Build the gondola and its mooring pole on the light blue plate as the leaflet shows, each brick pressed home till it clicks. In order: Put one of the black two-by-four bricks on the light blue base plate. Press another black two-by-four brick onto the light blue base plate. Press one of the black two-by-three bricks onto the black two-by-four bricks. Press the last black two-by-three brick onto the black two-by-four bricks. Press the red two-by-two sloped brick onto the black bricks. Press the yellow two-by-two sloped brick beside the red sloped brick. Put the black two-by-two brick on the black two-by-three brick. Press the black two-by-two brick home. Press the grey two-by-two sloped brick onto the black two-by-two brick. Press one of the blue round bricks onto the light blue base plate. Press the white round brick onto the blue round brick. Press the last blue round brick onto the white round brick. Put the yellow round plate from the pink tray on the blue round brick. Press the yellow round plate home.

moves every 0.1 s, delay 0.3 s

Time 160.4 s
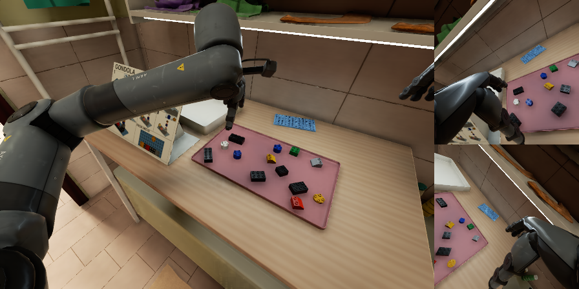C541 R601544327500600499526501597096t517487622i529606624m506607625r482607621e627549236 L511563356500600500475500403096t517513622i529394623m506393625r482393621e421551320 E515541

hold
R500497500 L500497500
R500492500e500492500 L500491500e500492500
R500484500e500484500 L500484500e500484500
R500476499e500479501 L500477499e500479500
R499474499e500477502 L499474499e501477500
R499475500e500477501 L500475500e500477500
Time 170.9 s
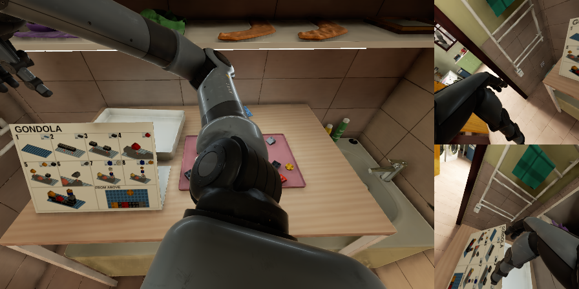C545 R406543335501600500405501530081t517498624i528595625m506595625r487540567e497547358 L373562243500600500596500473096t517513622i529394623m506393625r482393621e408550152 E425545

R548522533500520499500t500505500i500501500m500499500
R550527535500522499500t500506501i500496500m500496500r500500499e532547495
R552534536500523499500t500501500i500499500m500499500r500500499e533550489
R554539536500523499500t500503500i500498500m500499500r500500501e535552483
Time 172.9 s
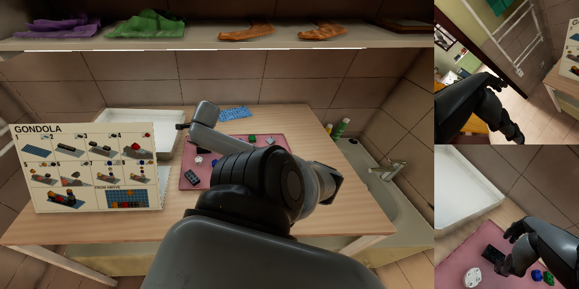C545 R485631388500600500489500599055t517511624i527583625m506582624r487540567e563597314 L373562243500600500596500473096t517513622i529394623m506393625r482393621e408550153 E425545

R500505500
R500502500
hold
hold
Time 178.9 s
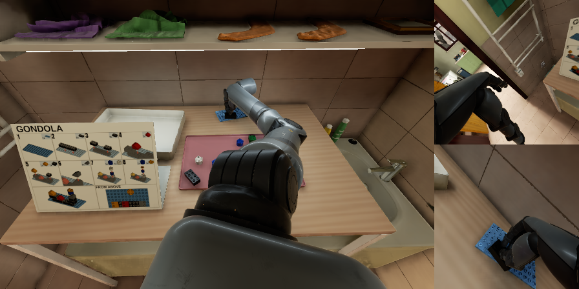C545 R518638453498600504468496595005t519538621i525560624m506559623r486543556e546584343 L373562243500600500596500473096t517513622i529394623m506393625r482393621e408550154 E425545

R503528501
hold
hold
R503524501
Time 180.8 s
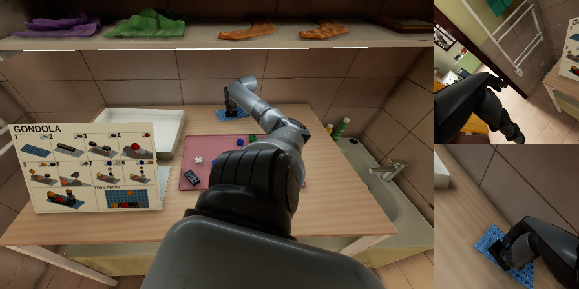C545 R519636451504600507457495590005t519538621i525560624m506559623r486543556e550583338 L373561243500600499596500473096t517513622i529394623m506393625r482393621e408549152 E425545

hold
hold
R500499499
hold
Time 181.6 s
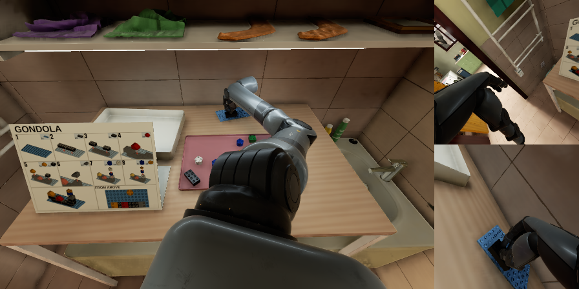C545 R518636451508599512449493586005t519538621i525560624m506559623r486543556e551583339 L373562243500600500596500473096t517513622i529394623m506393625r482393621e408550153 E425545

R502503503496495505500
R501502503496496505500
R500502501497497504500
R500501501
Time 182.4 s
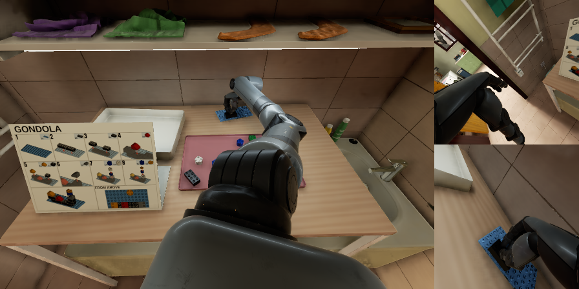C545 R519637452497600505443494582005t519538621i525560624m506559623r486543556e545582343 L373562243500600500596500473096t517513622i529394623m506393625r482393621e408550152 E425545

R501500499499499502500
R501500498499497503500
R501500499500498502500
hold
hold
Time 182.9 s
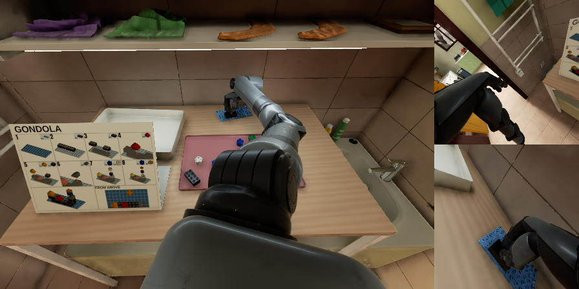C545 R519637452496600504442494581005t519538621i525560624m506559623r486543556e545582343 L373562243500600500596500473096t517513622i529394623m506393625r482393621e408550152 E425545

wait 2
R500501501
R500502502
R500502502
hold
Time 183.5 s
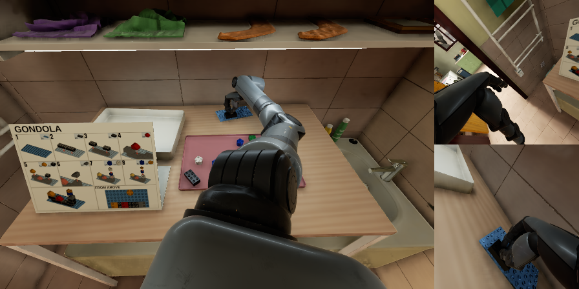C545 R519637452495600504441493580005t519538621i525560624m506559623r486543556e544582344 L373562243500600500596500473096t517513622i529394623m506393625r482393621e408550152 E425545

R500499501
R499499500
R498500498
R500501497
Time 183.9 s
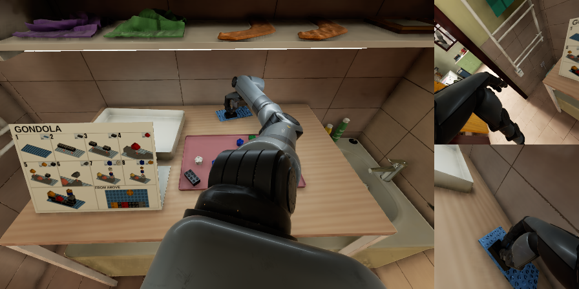C545 R519638452495600504441493580005t519538621i525560624m506559623r486543556e543582344 L373562243500600500596500473096t517513622i529394623m506393625r482393621e408550152 E425545

R502500497
R503500498
R503500501
R501500502
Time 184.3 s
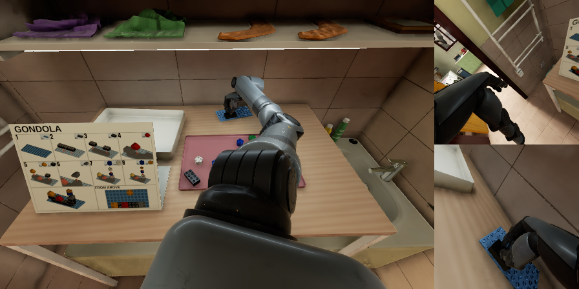C545 R519638452495600504441493580005t519538621i525560624m506559623r486543556e544582343 L373562243500600500596500473096t517513622i529394623m506393625r482393621e408550152 E425545

R499500502
R498501501
R499502500
R500506500
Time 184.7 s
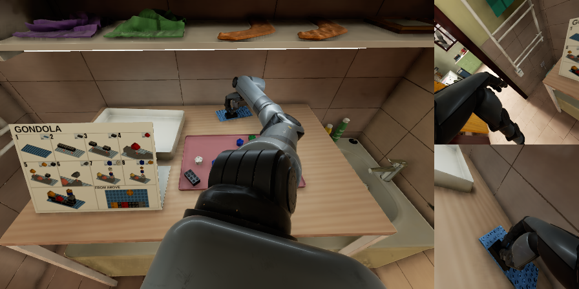C545 R519638452495600504441493580005t519538621i525560624m506559623r486543556e544582344 L373562243500600500596500473096t517513622i529394623m506393625r482393621e408550152 E425545

R500509500
R500512500
R500514500
R501515500
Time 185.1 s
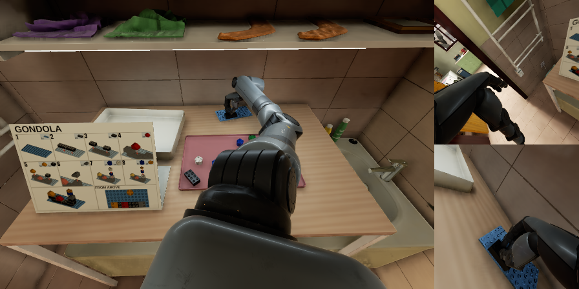C545 R519638453495600505441493580005t519538621i525560624m506559623r486543556e543582345 L373562243500600500596500473096t517513622i529394623m506393625r482393621e408550153 E425545

hold
R501511500
R501507500
R501505500
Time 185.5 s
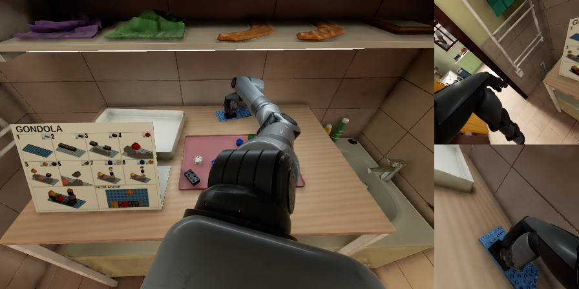C545 R519638454495600506441492580005t519539620i525560624m506559623r486543556e542582346 L373562243500600500596500473096t517513622i529394623m506393625r482393621e408550154 E425545

R501503500
hold
R500503500
hold
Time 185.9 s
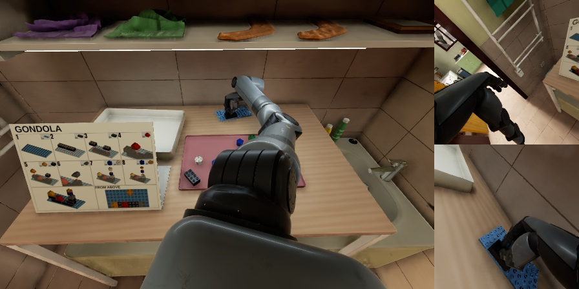C545 R519638452495600505441493580005t519538621i525560624m506559623r486543556e543582344 L373562243500600500596500473096t517513622i529394623m506393625r482393621e408550153 E425545

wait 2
R500500500
R500498500
R500497500500500502500
R499497499501500503500
Re504498498
hold
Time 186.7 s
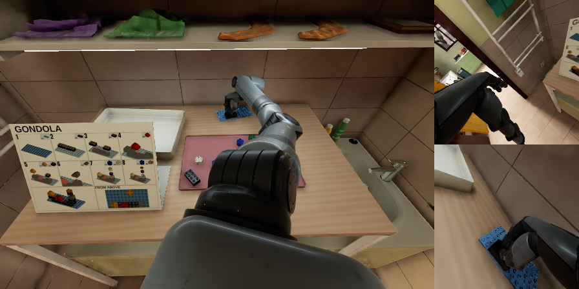C545 R519638452494600504441493580005t519538621i525560624m506559623r486543556e544582344 L373562243500600499596500473096t517513622i529394623m506393625r482393621e408550152 E425545

hold
hold
hold
hold
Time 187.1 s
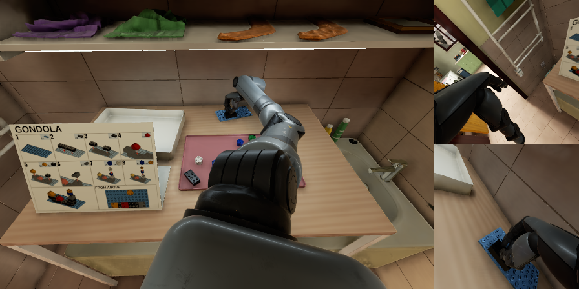C545 R519638452492600505441491580005t519538621i525560624m506559623r486543556e544581344 L373562243500600500596500473096t517513622i529394623m506393625r482393621e408550152 E425545

hold
R500500499
R500501499499501499500
R500501500
R499501501500500500500
R500502501
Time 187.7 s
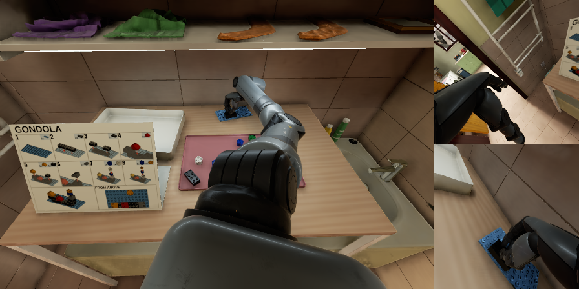C545 R519638452493600505441492581005t519538621i525560624m506559623r486543556e545581343 L373562243500600500596500473096t517513622i529394623m506393625r482393621e408550152 E425545

R500502501
R500502502
R500501502
hold
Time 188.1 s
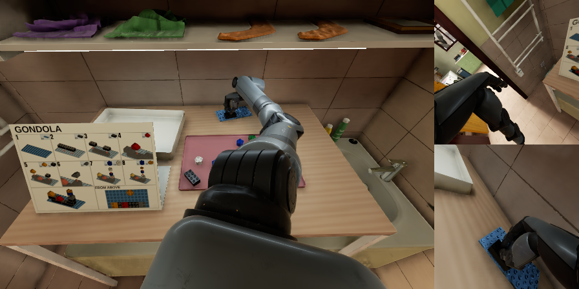C545 R518638452493600505441492581005t519538621i525560624m506559623r486543556e544581344 L373562243500600500596500473096t517513622i529394623m506393625r482393621e408550152 E425545

R499501500
R499501499
R500501497
R501501497
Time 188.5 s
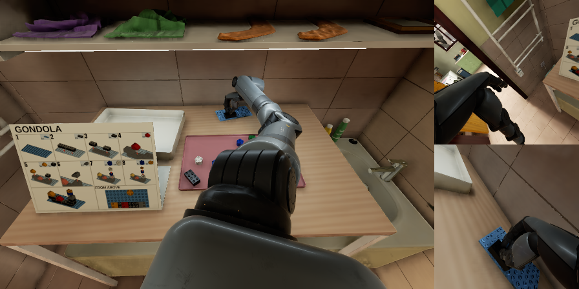C545 R518638453493600505441492581005t519538621i525560624m506559623r486543556e543581345 L373562243500600500596500473096t517513622i529394623m506393625r482393621e408550152 E425545

R502501499
R503501501
R502501502
R500501502
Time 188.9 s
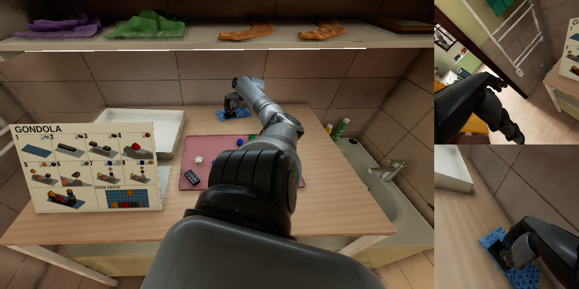C545 R518638452493600505441492581005t519538621i525560624m506559623r486543556e544582344 L373562243500600500596500473096t517513622i529394623m506393625r482393621e408550153 E425545

R499502501
R498504501
R499507500
R499510500
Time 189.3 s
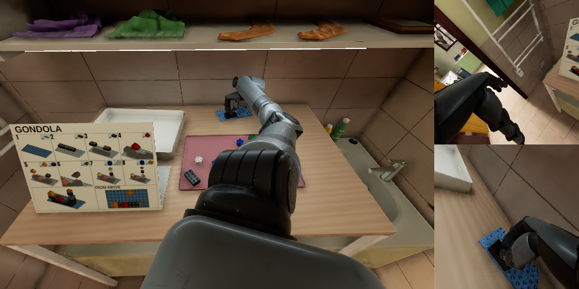C545 R519638453493600505441492581005t519538621i525560624m506559623r486543556e543581344 L373562243500600500596500473096t517513622i529394623m506393625r482393621e408550153 E425545

R500513500
R500516500
hold
hold
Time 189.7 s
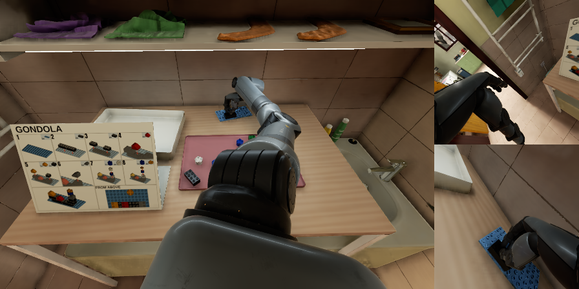C545 R518639454493600506441491581004t519539620i525560624m506559623r486543556e542582346 L373562243500600500596500473096t517513622i529394623m506393625r482393621e408550154 E425545

R501513500
R501509500
R500506500
R500505500
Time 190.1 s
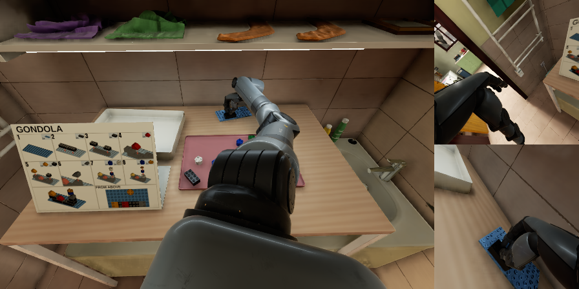C545 R518639454493600506441491581004t519539620i525560624m506559623r486543556e542582346 L373562243500600500596500473096t517513622i529394623m506393625r482393621e408550154 E425545

R500504500
hold
hold
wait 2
R500501500
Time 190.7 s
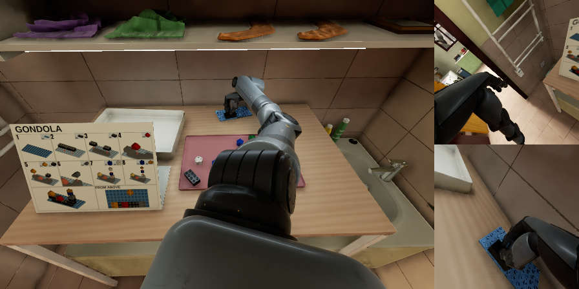C545 R518638453493600505441492581004t519539620i525560624m506559623r486543556e543582345 L373562243500600500596500473096t517513622i529394623m506393625r482393621e408550153 E425545

R500498500
R501497500501500501500
R501497500502500502500
R501498499501500502500
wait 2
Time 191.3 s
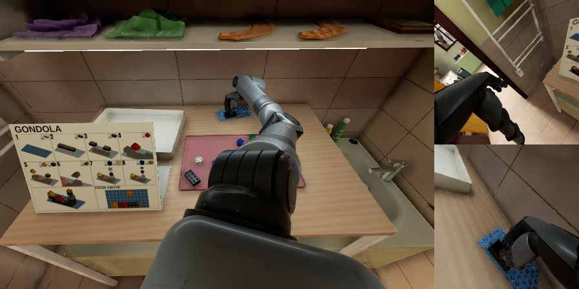C545 R519638453492599506442490581004t519538621i525560624m506559623r486543556e544582344 L373562243500600499596500473096t517513622i529394623m506393625r482393621e408550152 E425545

hold
hold
hold
R500500499
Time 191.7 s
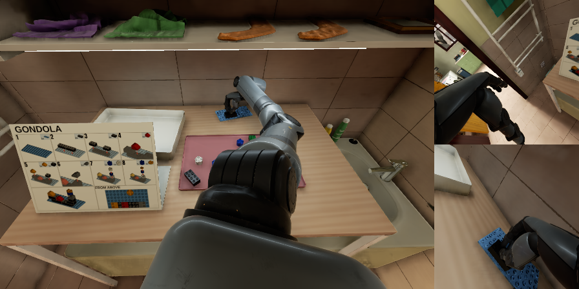C545 R519638453491599506442490581004t519538621i525560624m506559623r486543556e544582343 L373562243500600500596500473096t517513622i529394623m506393625r482393621e408550152 E425545

R500501499500499499500
hold
R499501500
R499502501
R500502501
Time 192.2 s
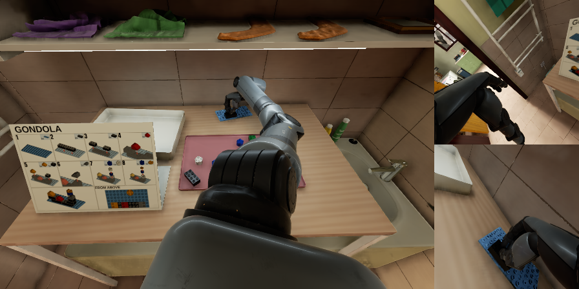C545 R519638452492599506441490580004t519538621i525560624m506559623r486543556e544582344 L373562243500600500596500473096t517513622i529394623m506393625r482393621e408550152 E425545

R500501501
R500502501
R500501502
hold
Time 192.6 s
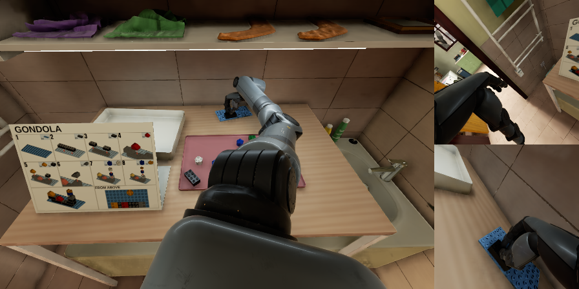C545 R519639453492599506441490580004t519538621i525560624m506559623r486543556e543582344 L373562243500600500596500473096t517513622i529394623m506393625r482393621e408550152 E425545

R499501500
R498501498
R499501497
R502501497
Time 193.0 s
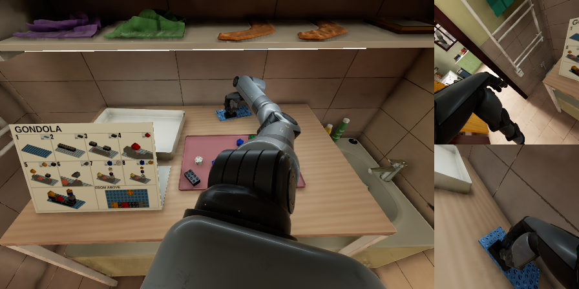C545 R519639453492599506441490580004t519538621i525560624m506559623r486543556e542582345 L373562243500600500596500473096t517513622i529394623m506393625r482393621e408550152 E425545

R503501499
R503501501
R501501502
R499501503
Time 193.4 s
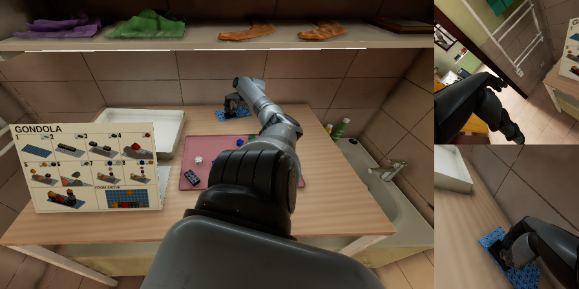C545 R519639453492599506441490580004t519539621i525560624m506559623r486543556e544582344 L373562243500600500596500473096t517513622i529394623m506393625r482393621e408550153 E425545

R499502502
R499504501
R499507500
R499511500
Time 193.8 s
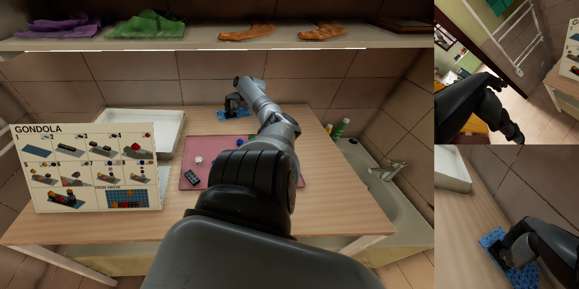C545 R519639453492599506441490580004t519538621i525560624m506559623r486543556e542582345 L373562243500600500596500473096t517513622i529394623m506393625r482393621e408550153 E425545

R500514500
R500515500
R500514500
hold
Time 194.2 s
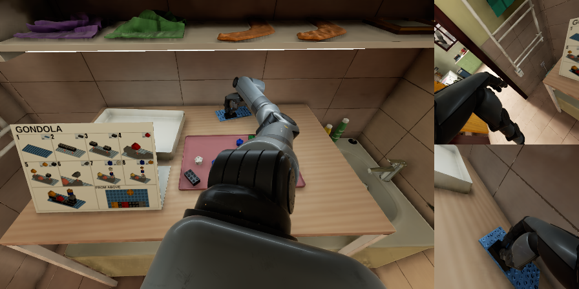C545 R518640454492599507441490580004t519538621i525560624m506559623r486543556e541582346 L373562243500600500596500473096t517513622i529394623m506393625r482393621e408550153 E425545

R500510500
R500506500
R500504500
R500502500
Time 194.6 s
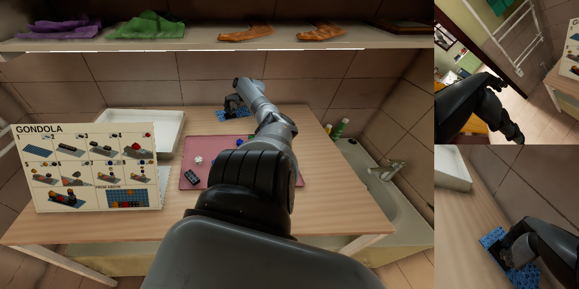C545 R519640454492599507441490580004t519539620i525560624m506559623r486543556e541582346 L373562243500600500596500473096t517513622i529394623m506393625r482393621e408550153 E425545

hold
hold
hold
hold
hold
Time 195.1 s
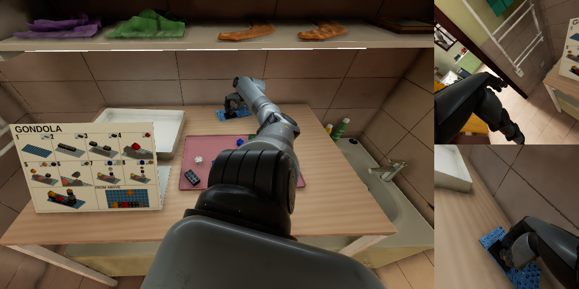C545 R519639453492599506441490580004t519538621i525560624m506559623r486543556e542582345 L373562243500600500596500473096t517513622i529394623m506393625r482393621e408550153 E425545

R500501498
R500501495
R500501490
R501500486
R502500483
R501501483
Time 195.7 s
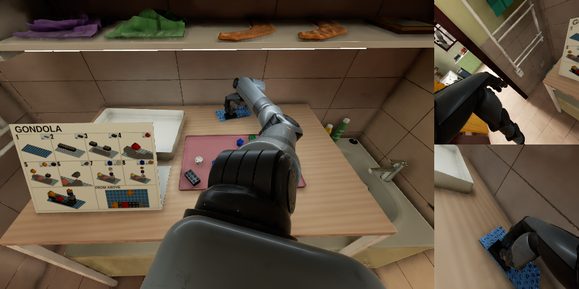C545 R519639451492599506441490580004t519539621i525560624m506559623r486543556e545583342 L373562243500600500596500473096t517513622i529394623m506393625r482393621e408550152 E425545

R500501484
R500500485e516500487
R500501488
R500501493
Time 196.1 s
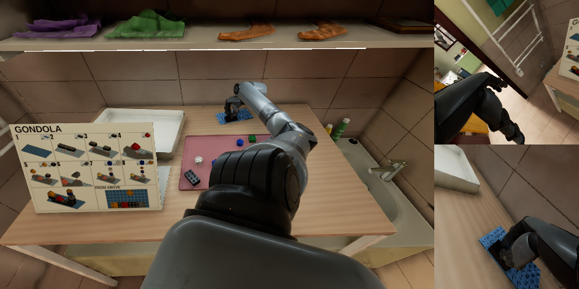C545 R519639444492599506441490580004t519538621i525560624m506559623r486543556e553585336 L373562243500600500596500473096t517513622i529394623m506393625r482393621e408550153 E425545

hold
hold
hold
Rt500513495i499492497m500494497r500499501
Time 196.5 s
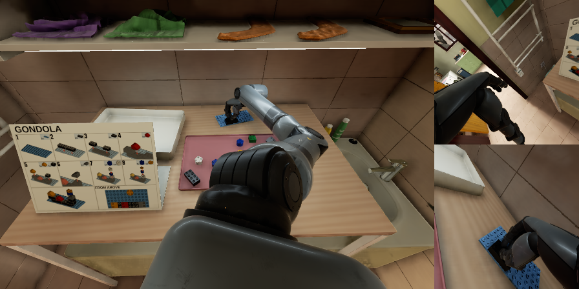C545 R519639441492599506441490580004t519538621i525560624m506559623r486543556e557585333 L373562243500600500596500473096t517513622i529394623m506393625r482393621e408550153 E425545

R500500500t499500500i500502500m500503500r500498504
Rt498484503i501512501m500513502r500500506
Rt497478503i501516501m500513502r500498508
Rt497476503i501515501m500513502r500499507
Rt499488501i501507500m500507500
Rt500497500i500502500
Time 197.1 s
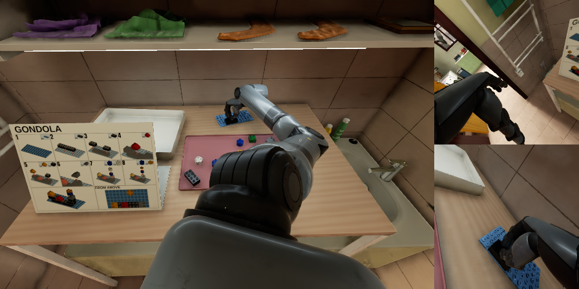C545 R519639441492599506441490580018t518532622i525567624m506567624r487542561e557585333 L373562243500600500596500473096t517513622i529394623m506393625r482393621e408550152 E425545

hold
hold
Rt500501500
hold
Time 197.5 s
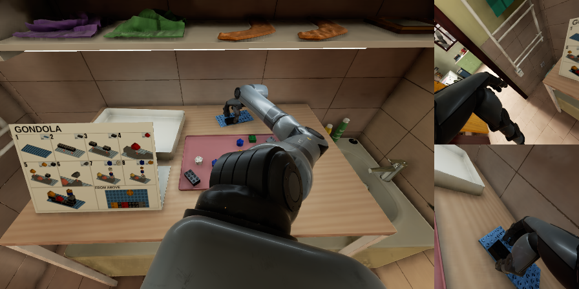C545 R519639441492599506441490580043t517517624i526577625m506576624r487541567e557585333 L373562243500600500596500473096t517513622i529394623m506393625r482393621e408550152 E425545

hold
R500499498
R499498496500499500500
R496494490500495500500
R491488480500489500500
R485483467499482499500
R479481455499476498500
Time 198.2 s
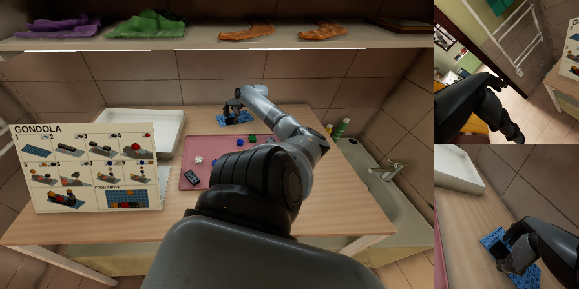C545 R518638439491599506438490578043t517517624i526577625m506576624r487541567e558585332 L373562243500600500596500473096t517513622i529394623m506393625r482393621e408550152 E425545

R475481447499472498500
R473485442499470498500
R472490440499468498500e513496486
R472495439499468499500e510496489
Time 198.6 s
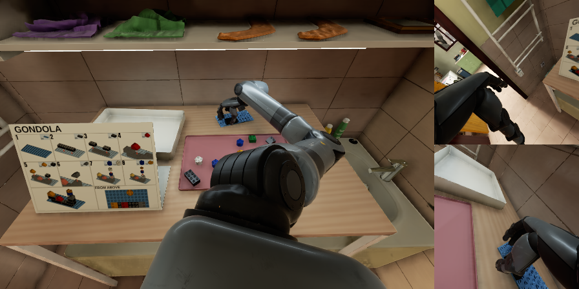C545 R510631421493600502416493554043t517517624i526577625m506576624r487541567e565583325 L373562243500600499596500473096t517513622i529394623m506393625r482393621e408550152 E425545

R471499439499468499500e507497491
R471500439500468498500e501506493
R471502439500467498500e497514493
R471504439500467498500
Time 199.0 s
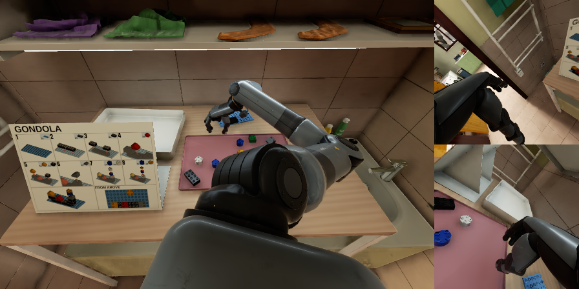C545 R498628395495600500401495511043t517517624i526577625m506576624r487541567e570582320 L373562243500600499596500473096t517513622i529394623m506393625r482393621e408550152 E425545

R472506440500468498500
R473509442500470499500
R476511450500474499500
R482512461500480499500
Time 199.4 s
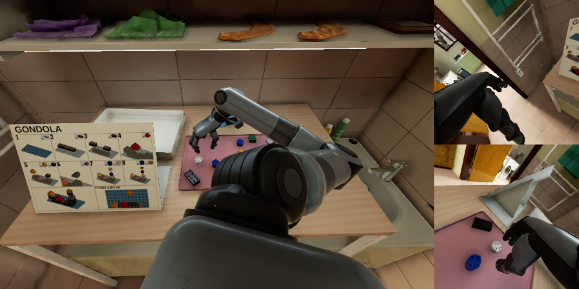C545 R486630370499600500407499464043t517517624i526577625m506576624r487541567e569585318 L373562243500600499596500473096t517513622i529394623m506393625r482393621e408550152 E425545

R488511474500486500500
R493509486500492500500
R497506494
R499504498
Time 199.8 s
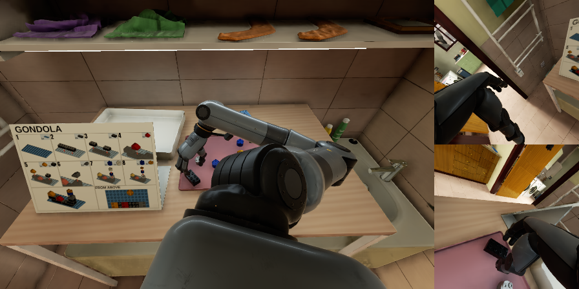C545 R478635352500600500422500437043t517517624i526577625m506576624r487541567e567586321 L373562243500600500596500473096t517513622i529394623m506393625r482393621e408550152 E425545

hold
hold
hold
hold
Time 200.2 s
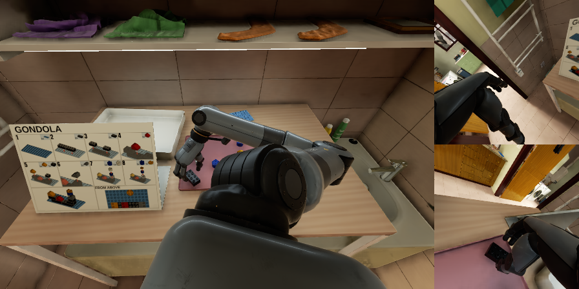C545 R477637351500600500424500435043t517517624i526577625m506576624r487541567e567586321 L373562243500600500596500473096t517513622i529394623m506393625r482393621e408550152 E425545

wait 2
R500505500
R501510501
R501512501
R500512501
R500510501
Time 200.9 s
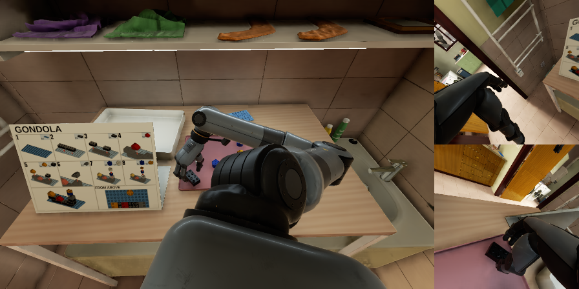C545 R477639351500600500424500436043t517517624i526577625m506576624r487541567e566587321 L373562243500600500596500473096t517513622i529394623m506393625r482393621e408550152 E425545

R500507500
R500504500
R500502500
R500501500
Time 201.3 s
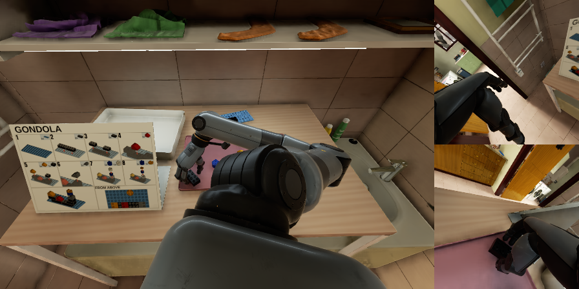C545 R477643351500600500424500435043t517517624i526577625m506576624r487541567e566588320 L373562243500600500596500473096t517513622i529394623m506393625r482393621e408550152 E425545

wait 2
Rt500503500i500497500m500497500
Rt500505500i499495500m500495500
Rt500505500i499495500
Rt500505500i499494500m500495500
